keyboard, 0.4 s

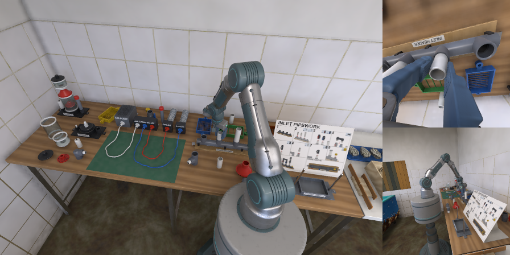R 180 916 942, 13 98 16, -77 0 63, 30. Base. Camera 1031, 1 68 74, 100 -1 0

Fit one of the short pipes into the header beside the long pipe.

> a1 r10 k1 l1 z12
